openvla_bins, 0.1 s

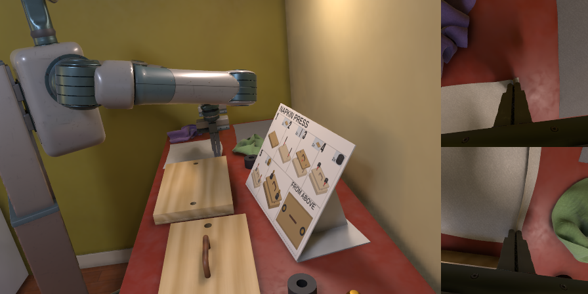R -11 40 1422, 14 92 36, 99 -14 -1, 2. L -18 -46 1643, 13 92 37, 99 -14 -1, 2. Base. Camera 565, -14 -92 -36

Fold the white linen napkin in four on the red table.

128 128 128 128 128 128 0 128 128 128 128 128 128 0 128 128 128
